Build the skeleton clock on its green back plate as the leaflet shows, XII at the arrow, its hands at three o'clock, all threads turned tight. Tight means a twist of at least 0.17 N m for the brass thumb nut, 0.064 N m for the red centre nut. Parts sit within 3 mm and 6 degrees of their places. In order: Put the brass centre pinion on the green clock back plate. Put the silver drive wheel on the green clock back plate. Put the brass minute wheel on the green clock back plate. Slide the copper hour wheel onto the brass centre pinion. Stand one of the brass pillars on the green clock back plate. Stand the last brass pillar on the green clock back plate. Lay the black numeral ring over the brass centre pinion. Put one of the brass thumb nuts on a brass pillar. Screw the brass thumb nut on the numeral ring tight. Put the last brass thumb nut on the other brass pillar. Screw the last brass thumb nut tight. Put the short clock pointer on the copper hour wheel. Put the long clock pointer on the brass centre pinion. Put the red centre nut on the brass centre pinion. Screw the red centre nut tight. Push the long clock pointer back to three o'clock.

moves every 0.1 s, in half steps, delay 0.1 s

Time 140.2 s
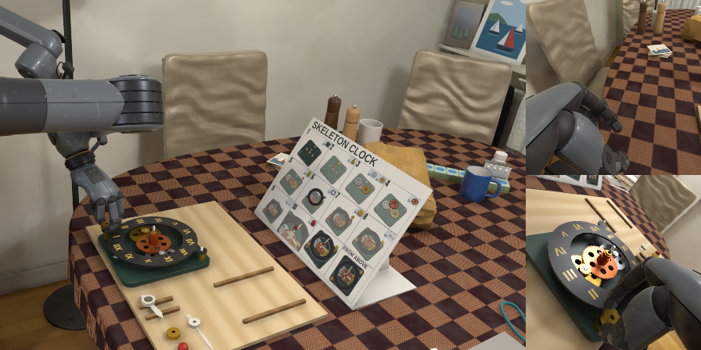C526 R428668509500600500573500432016t516530623i525562625m506563625r487541558e455579465 L408641577545585471462489408013t516474623i525433625m506457574r487460567e298565591

R501498502503608501500t503514496r500501499
R501498502504602500500
R501498502503566501500
hold
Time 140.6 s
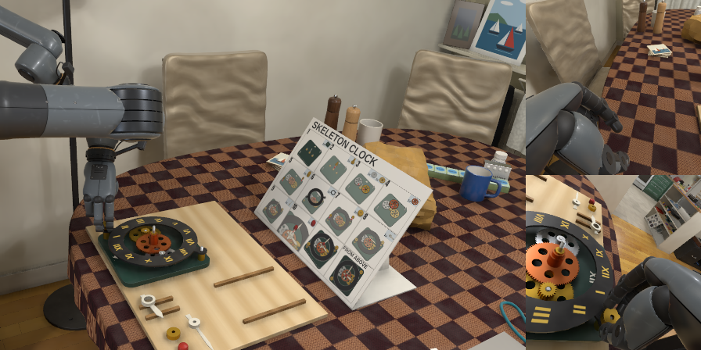C526 R428667509500600500506500400016t516530623i525562625m506563625r487542557e455583465 L408641576545585471462489408013t516474623i525433625m506457574r487460567e297565591

hold
Rt502511497i499493498m500494497r500501499
R499498503500488500500t501504499i500498499m500498499r500501500
R499498503500450500500t500499500i500501500m500501500r500499500e494476517
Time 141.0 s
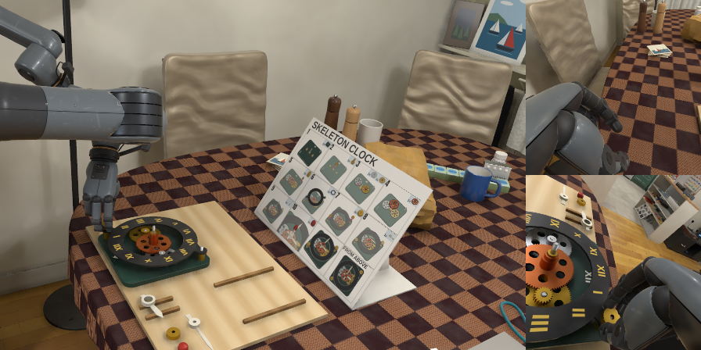C526 R428667509500600500503500400016t516530623i525562625m506563625r486542557e456584464 L408641576545585471462489408013t516474623i525433625m506457574r487460567e297565591

R499498503500410500500t500498500i500501500m500501500r500499501
R498498501499392498500t499498500i500501500m500502500
R498498501497390499500t499498500i500501500m500502500
R500500500497388499500t500495500i501505500m500506500r500500501
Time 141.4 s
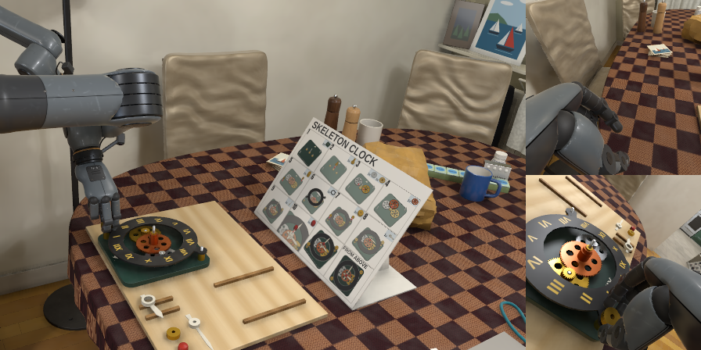C526 R428667509500600500562500422021t516528623i525566625m506566625r487542557e454578467 L408641577545584471462489408013t516474623i525433625m506457574r487460567e297565591

R500500500497388499500i501506499r500499505
R497498499497390499500i500504499r500499505
R499498498498392501500i500501500m500501500r500499506
R499498498498392501500r500500505
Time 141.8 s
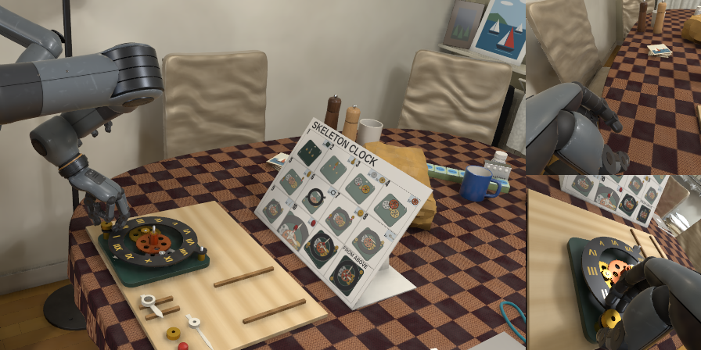C526 R428668510500600500600500495031t516524623i526570624m506571625r487541562e454567466 L408641577545584471462489408013t516474623i525433625m506457574r487460567e297565591

R498500497497392499500
R498500497497390499500m500499500r500500502
R501498497498390501500e493440432
R501500497497392502500e498458418
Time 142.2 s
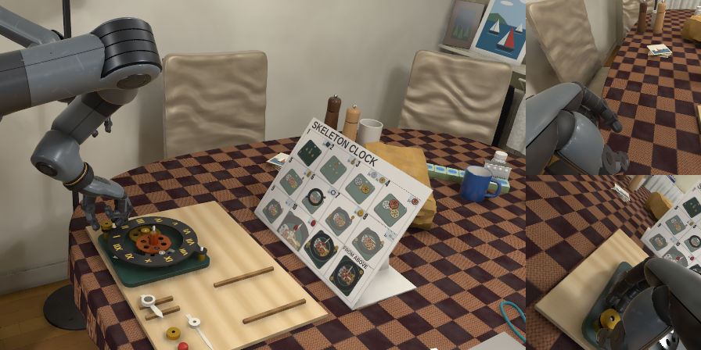C526 R428668509500600500572500570031t517523623i526570625m506571625r487540566e455555453 L408641577545584471461489408013t516474623i525433625m506457574r487460567e297565591

R500500496497398502500e502486413
R502500496500436500500
hold
R501500502501498502500
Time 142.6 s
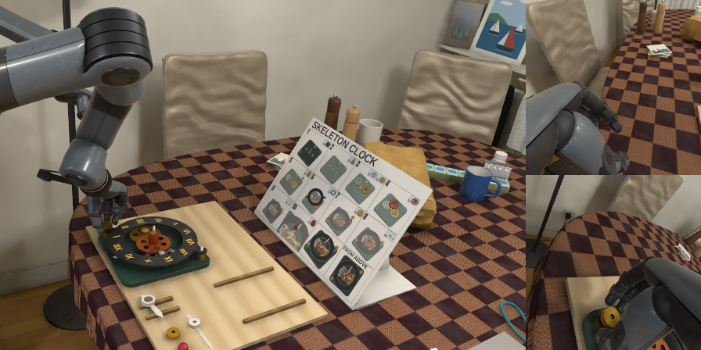C526 R427667508501600500520500598031t516523623i526570625m506570625r487540567e454550439 L408641576545585471462489408013t516474623i525433625m506457574r487460567e297565591

hold
hold
Rt500502501i500496500m500497500e504508491
R502500499500502500500t500504501i499494500m500494500
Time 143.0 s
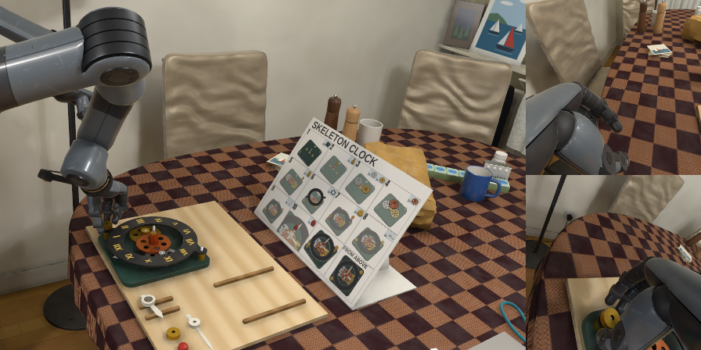C526 R427667509500600500520500598030t516523623i526570625m506570625r487540567e454550438 L408641577545584471462489408013t516474623i525433625m506457574r487460567e297565591

R500500500500504500500t500505500i499494500e505512488
Rt500506500i499494500m500494500e505514485
R500500500500504500500t500506500m500494500
R500502500500514500500t500501500i500499500m500494500e508522486
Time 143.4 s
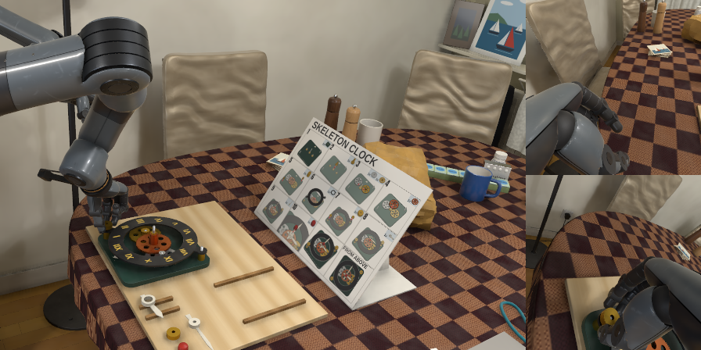C526 R428667509500600500522500598019t516528624i525564625m506564625r487540567e455552436 L408641577545584471462489408013t516474623i525433625m506457574r487460567e297565591

R500502500501550502500t501505499i500496499m500498499
R500502500501588502500t502512496i499493497m500496497r500500498
R498502501502606499500t502518494i499491497m500494496r500500497e514556568
R499500503503610498500i499490497m500493497
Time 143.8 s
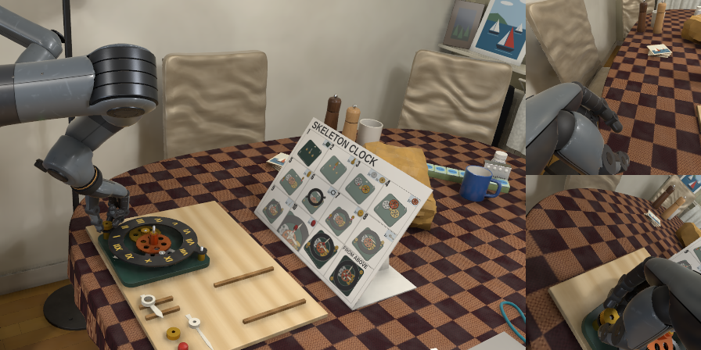C526 R428668509499600500563501578017t516530624i525563625m506562625r487540566e458560436 L408641576545585471462489408013t516474623i525433625m506457574r487460567e297565591

R499498503503610498500m500493497r500500497
R499498503502610499500r500500497e493558583
R499500503502610499500t504516495
R499498503501610497500r500500497
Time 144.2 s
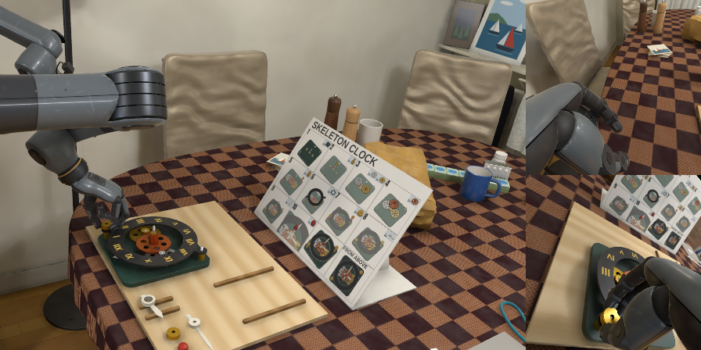C526 R428668509499600500600501507016t515530623i525563625m506562625r487540562e459573453 L408641577545585471462489408013t516474623i525433625m506457574r487460567e297565591

R499498503502610499500e485532553
R502498503502610499500e480500553 Le500496500
R502498503502610499500t503515496r500501498e484492544
R502498503503610498500e494502517
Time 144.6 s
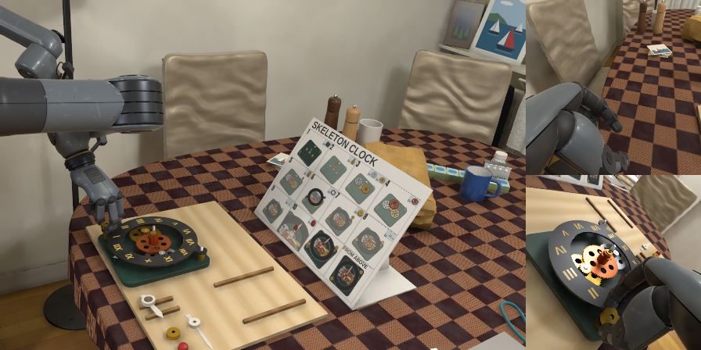C526 R428668509500600500574500432016t516530623i525563625m506562624r487540559e455580465 L408641577545585471462489408013t516474623i525433625m506457574r487460567e298565591

R501498502503612498500
R501498502502604499500r500501499
R501498502501566502500
R501498502
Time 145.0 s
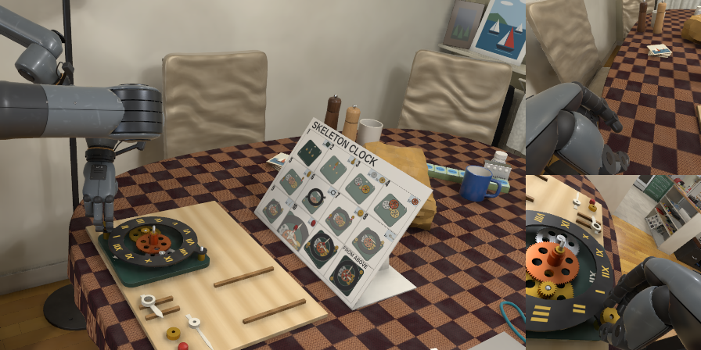C526 R428668509500600499506499400016t516530623i525563625m506562624r487542557e455583465 L408641576545585471462489408013t516474623i525433625m506457574r487460567e298565591

R501498502502504499500
Rt503510497i499492497m500496498r500501499
Rt503512497i499491497m500495498
Rt502510497i499493498m500496498
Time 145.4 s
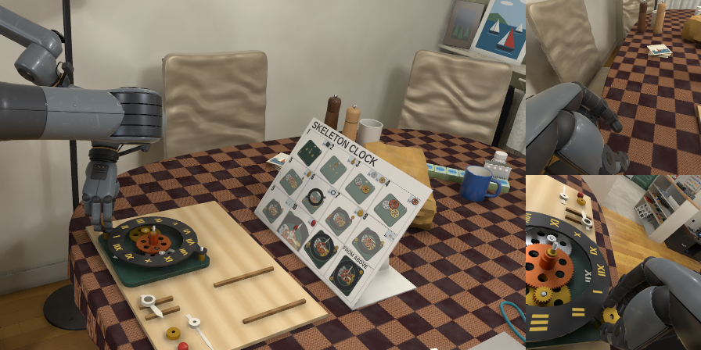C526 R428668509500600500502500400017t516530623i525564625m506562624r486543556e456585464 L408641576545585471462489408013t516474623i525433625m506457574r487460567e298565591

R501498502500498500500t500503499i500497499m500498499r500499500
R501498502500488500500t500499500i500501500m500501500r500499501
R501498502500450500500t500499500i500501500m500501500
R499498503499412498500t500498500i500501500m500502500
R499498503497394499500t500497500i500502500m500502500
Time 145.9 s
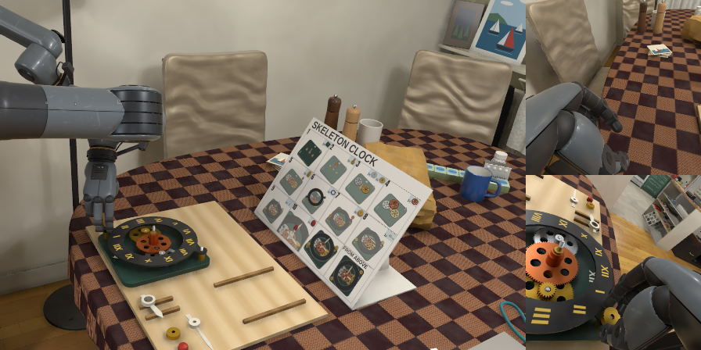C526 R428667509500600500518500402020t516529623i525565625m506564625r487542557e455583465 L408641576545585471462489408013t516474623i525433625m506457574r487460567e298565591

R498498501497390499500t500494500i501506500m500505500r500500501
R500500500497390499500t500496500m500506499r500499505
R499500498497390499500r500498506
R499498498497392499500t501499500i500500499m500502500r500498506
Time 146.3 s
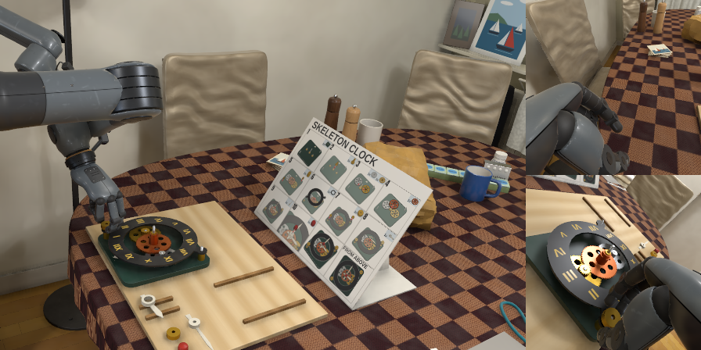C526 R428668510500600500584500446029t516524623i526570625m506569625r487542559e454574467 L408641577545584471462489408013t516474623i525433625m506457574r487460567e298565591

R499498498497392499500r500499505
R499500498498390501500r500500503e503438454
R498500497498392501500m500499500
R498498497497390499500
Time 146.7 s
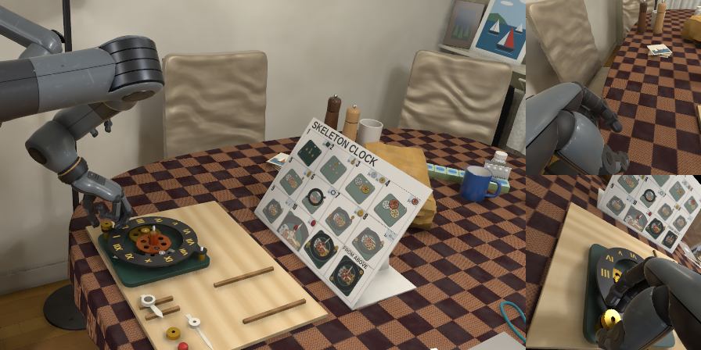C526 R428668509500600500597500525031t517523623i526570624m506571624r487540566e455562460 L408641577545584471462489408013t516474623i525433625m506457574r487460567e298565591

R501498497497390499500r500500501
R501500497497390502500e499462412
R501502495497400502500e503486410
R502500496501438502500
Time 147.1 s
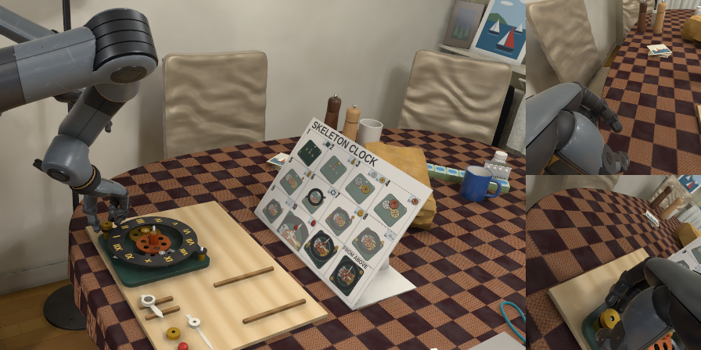C526 R427668509500600499547500589031t517523623i526570624m506570624r487540567e455551445 L408641577545584471461489408013t516474623i525433625m506457574r487460567e298565591

R504498500501478502500
hold
hold
hold
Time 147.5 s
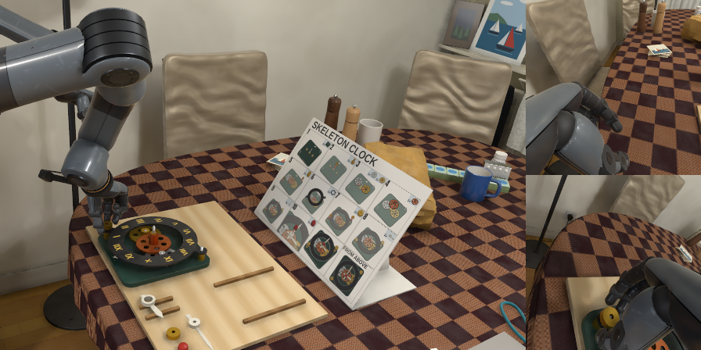C526 R428667509500600500519500598031t517523623i526570624m506570624r487540567e454550438 L408641576545585471462489408013t516474623i525433625m506457574r487460567e298565591

hold
R500500500500502500500t500504500i500496500m500495500e505512488
Re505516485
R500500500500502500500t500504500m500495500
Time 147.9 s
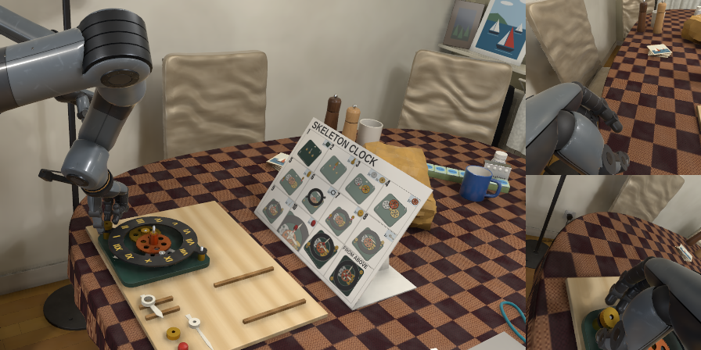C526 R428667509500600500520500598029t517524623i526569624m506569624r487540567e455551437 L408641576545585471462489408013t516474623i525433625m506457574r487460567e298565591

R500500500500504500500t500504500i500496500m500495500e505512488
R500500500500504500500m500495500e505516485
R500502500502512499500t500503500i500496500m500499500e509522483
R500502500503550501500t500499500i500496500m500501499
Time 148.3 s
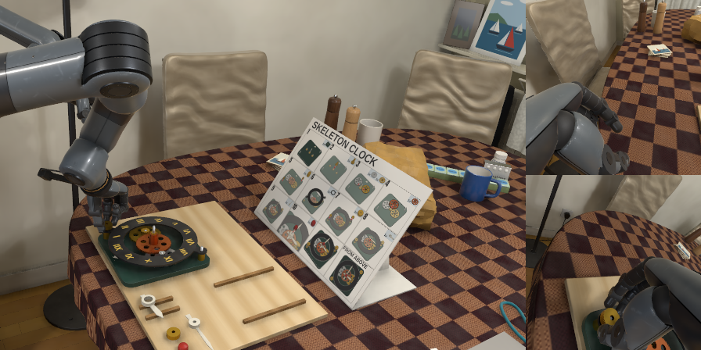C526 R428667509500600500522500597019t517528623i525564624m506564625r487540567e456553435 L408641577545584471462489408013t516474623i525433625m506457574r487460567e298565591

R498502501501588502500t500503499i500499500m500497499r500500499
R498500501502606499500t501510498i500498499m500494498r500500497e514554568
R501500502502610499500t502515496i500495498m500491497
R501500502502610499500t502515496i499493498r500500497
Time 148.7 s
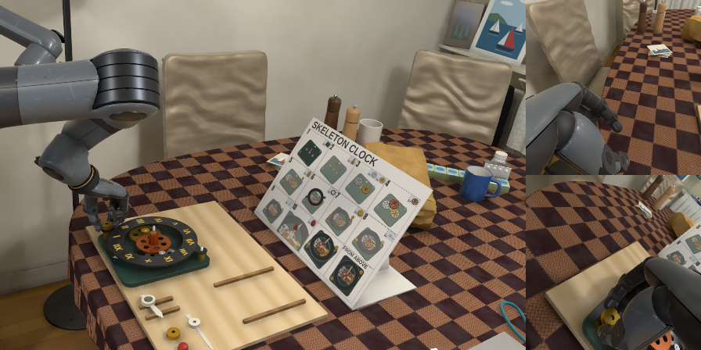C526 R428668509499600500571500571018t517529623i525564625m506563625r487540566e459564440 L408641576545585471462489408013t516474623i525433625m506457574r487460567e298565591

R499500503502610499500m500492497r500500497
R499500503501608497500r500500497e488560574
R499500503501610497500r500500497
R501500502502608499500t501514496r500500497e483528554
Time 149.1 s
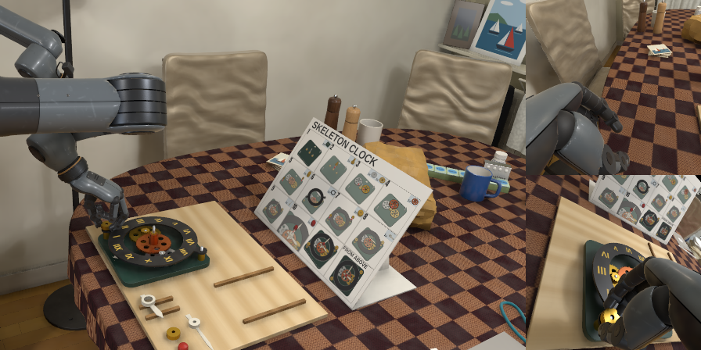C526 R428668509499600500600501497016t517530623i525563624m506562624r487540562e458577456 L408641576545585471462489408013t516474623i525433625m506457574r487460567e298565591

R501500502502608499500e482496552 Le503496501
R503498501502608499500i499493498r500501498e482486545
R501498502503610498500e494500517
R501500502503610498500
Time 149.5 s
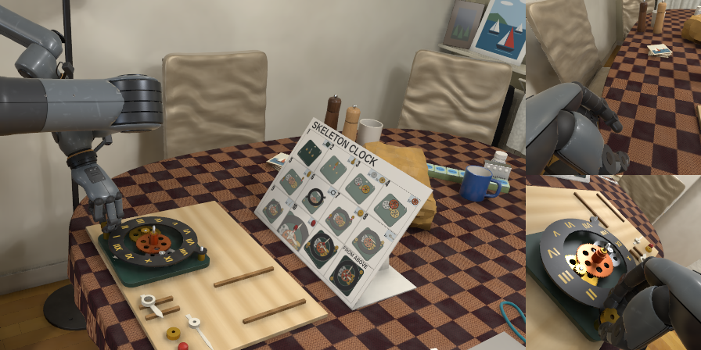C526 R428668509500600500566500425016t517531623i525563624m506563624r487540559e455579466 L408641577545585471462489408013t516474623i525433625m506457574r487460567e298565591

R500498500503600501500r500501498
R500498500503562501500
R500500500501524502500
R498498501500504500500
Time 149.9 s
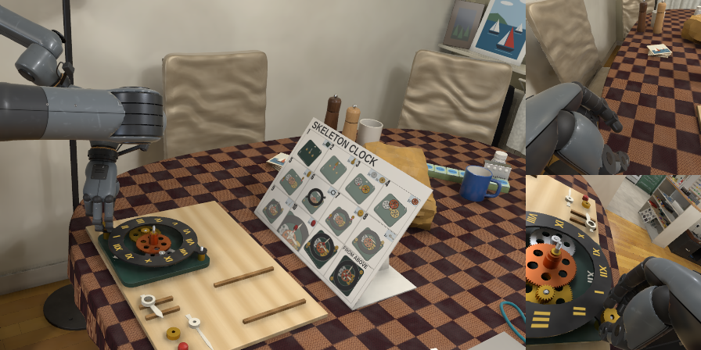C526 R428667509500600500504500400016t517531623i525563624m506563625r487542557e456585464 L408641576545585471462489408013t516474623i525433625m506457574r487460567e298565591

Rt501509497i500495498m500494498r500501500
hold
Rt501508498i500495499m500495498
R501498502500496500500t500503500i500498500m500498500
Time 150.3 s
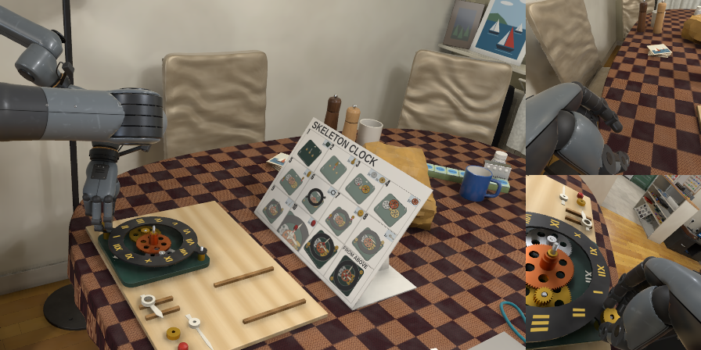C526 R428667509500600500502500400016t517531623i525564624m506563625r486543556e456585464 L408641576545585471462489408013t516474623i525433625m506457574r487460567e298565591

R499498503500488500500t499500500i500501500m500501500r500499500
R498500501500452500500t500499500i500501500m500501500
R500500500500412500500t500498500i500501500m500502500
R500500500498394501500t500497500i500502500m500502500
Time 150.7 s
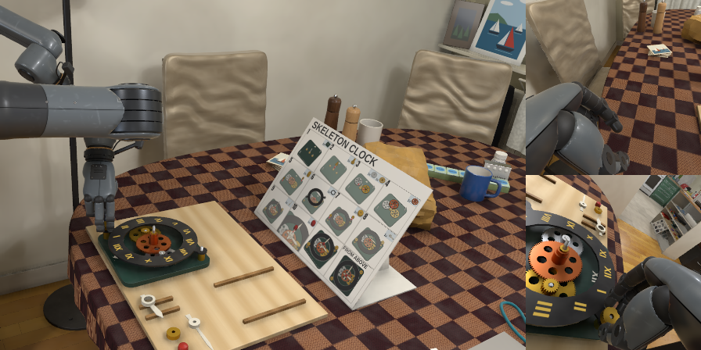C526 R428667510500600500527500404019t517530623i525566625m506564625r487542556e455583465 L408641576545585471462489408013t516474623i525433625m506457574r487460567e298565591

R501498502497390499500t500494500i500505500m500506500r500500501
R500498500497390499500t500495500m500506499r500499505
R499500498497390499500m500504499r500498506
R496500498497390499500m500501500r500498506
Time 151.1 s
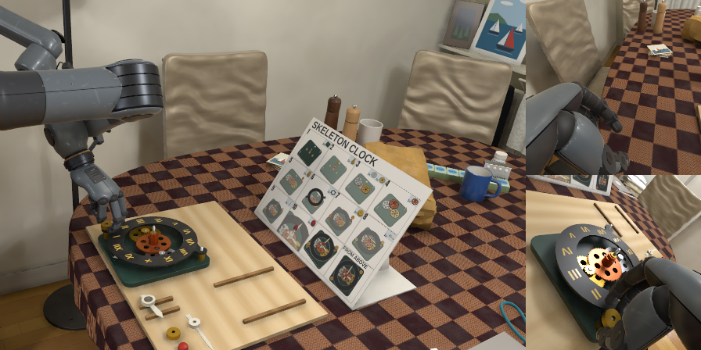C526 R428668510500600500589500455030t517524623i526570625m506571625r487541559e454574467 L408641577545584471462489408013t516474623i525433625m506457574r487460567e298565591

R498498497497392499500r500500505
R499498498497392499500r500500504
R499500498498392501500e503438442
R501500497498390501500
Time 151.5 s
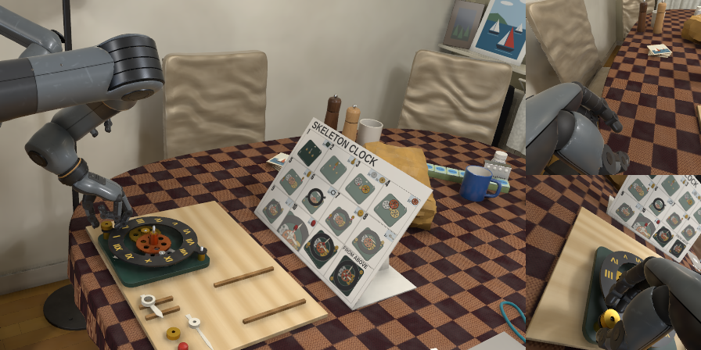C526 R428668509500600500594500535031t517524623i526571625m506571625r487540566e455562460 L408641577545584471462489408013t516474623i525433625m506457574r487460567e298565591

R501498497498390501500
R500500496497392502500e499464415
R500500496498400501500e502486413
R503500498500438500500e502498443
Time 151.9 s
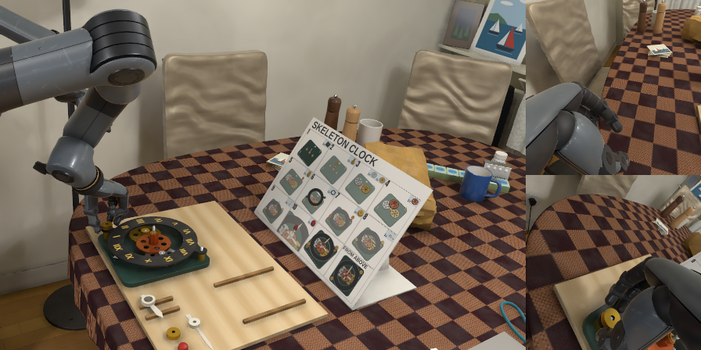C526 R427668509500600499538501592031t517524623i526571625m506571625r487540566e455551444 L408641577545584471461489408013t516474623i525433625m506457574r487460567e298565591

R504500500501478502500
hold
R501498502500502500500
hold
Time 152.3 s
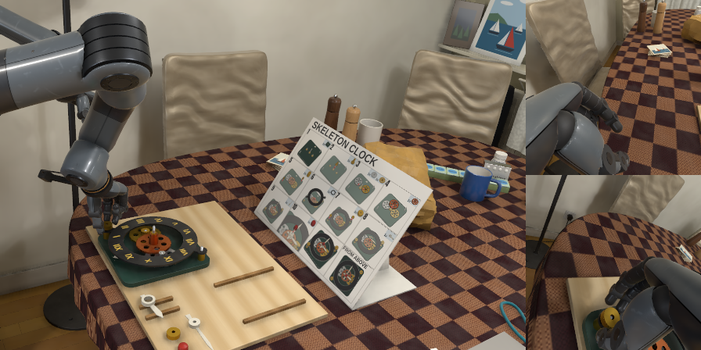C526 R427668509500600500520500598031t517524623i526571625m506571625r487540566e455551437 L408641577545584471462489408013t516474623i525433625m506457574r487460567e298565591

hold
Rt500502500i500497500m500497500
R501502502500502500500t500505500i499494500m500494500e505508492
hold
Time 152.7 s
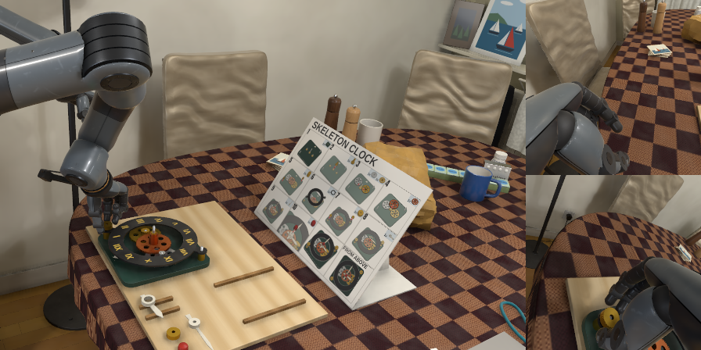C526 R428667509500600500520500598029t517524623i526569625m506569625r487540566e455551437 L408641576545585471462489408013t516474623i525433625m506457574r487460567e298565591

R502500499500502500500t500504500i499494500m500494500
R500498500500504500500t500503500i499494500m500494500
R500500500500514500500t500504500i499494500m500494500
R498502501500550500500t501511497i500494498m500494497r500500499
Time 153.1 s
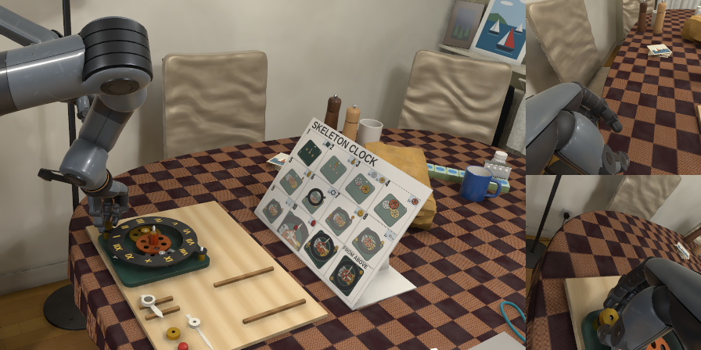C526 R428667509500600500524500597019t517528624i525563625m506563626r487540566e455552436 L408641577545585471462489408013t516474623i525433625m506457574r487460567e298565591

R498502501503588501500t502524491i499489495m500490494r500500497e517554529
R498500501503606501500t504534485i499485493m500485491
R499500503502610499500t505532486r500500497
R499498503502610499500t505532486i499483493m500483492r500500497
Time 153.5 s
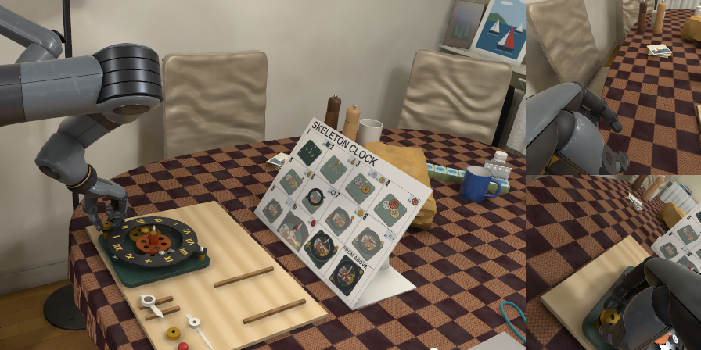C526 R428668509499600500577501564014t516531623i525562624m506562624r487540564e458562442 L408641576545585471462489408013t516474623i525433625m506457574r487460567e298565591

R501498502503612498500i499483494r500500497e494560577
R501498502503610498500r500500497
R501498502502610499500
R501498502502610499500t507532486r500501497e487544545
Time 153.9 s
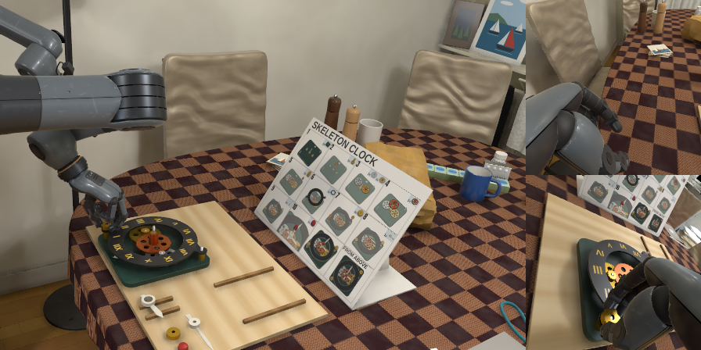C526 R428668509500600501599500487014t515531623i525561625m506562624r487540560e458575457 L408641577545585471462489408013t516474623i525433625m506457574r487460567e298565591

R501498502502610499500e482506552
R501498502502608499500e487496538
R501498502502608499500r500501499e494502517
R503498501503608501500e500510500
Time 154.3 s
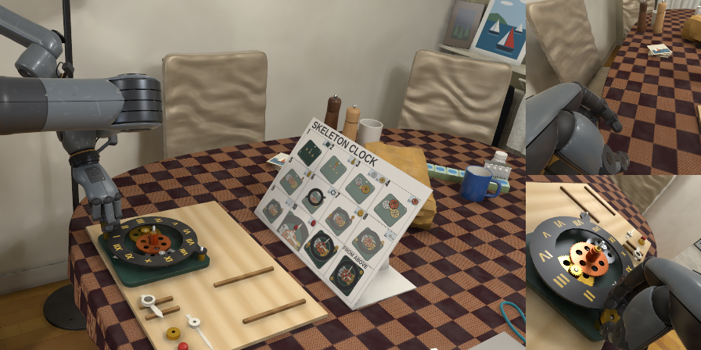C526 R428668509500600500557500418014t516532623i525562625m506562624r487541557e455580466 L408641577545585471462489408013t516474623i525433625m506457574r487460567e298565591

R503498501503602501500
R501498502503564501500
R501498502502524499500
Rt506528488i499483494m500485493r500501499
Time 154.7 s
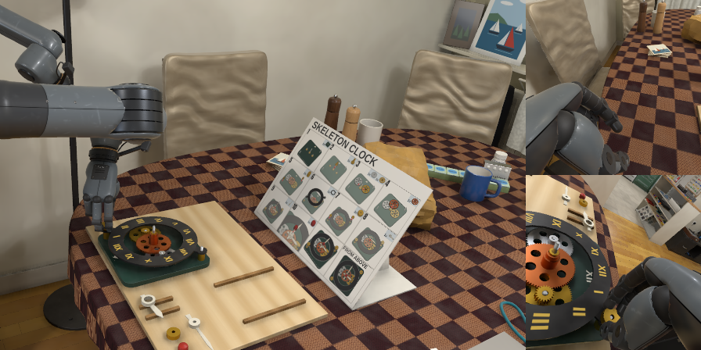C526 R428668509500600500502500400014t516532623i525562625m506562624r487542557e455583465 L408641576545585471462489408013t516474623i525433625m506457574r487460567e298565591

Rt507530487i499483493m500484492
Rt505524491i499486495m500487495r500501500
R501498502501496502500t501508498i500495499m500495499r500500501
R501498502501488502500t499500500i500501500m500501500r500499501
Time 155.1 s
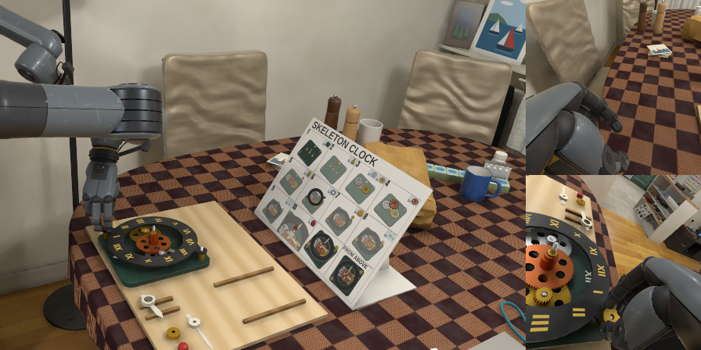C526 R428668509500600499502499400015t517531623i525562625m506562625r486543556e455583465 L408641576545585471462489408013t516474623i525433625m506457574r487460567e298565591

R499498503500450500500t499499500
R499498503500410500500t499499499i500501499m500501499
R498498501497392499500t500498499i500501499m500501499
R500498500497390499500t500494500i500505500m500505500r500500501
